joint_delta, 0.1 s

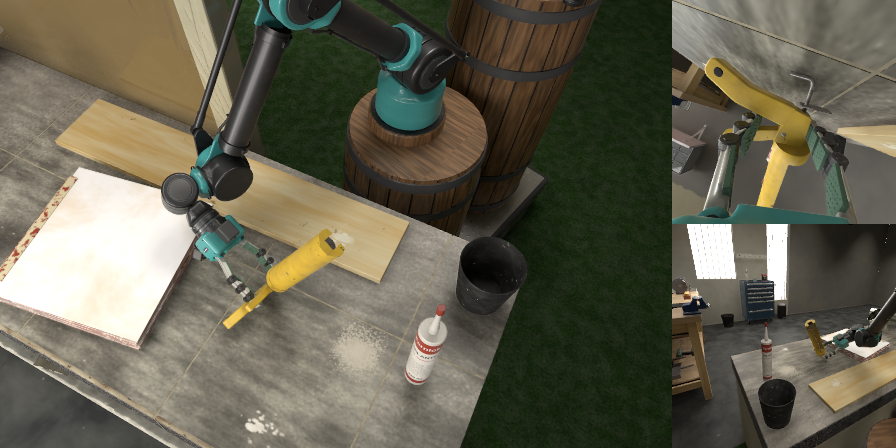R joints 10 47 150 63 101 71, 811 76 64, -3 89 -45, -97 -14 -21, 63. Camera 1102 529 1074, -41 -38 -83, -68 73 1

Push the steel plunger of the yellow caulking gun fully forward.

R504509503499503498496
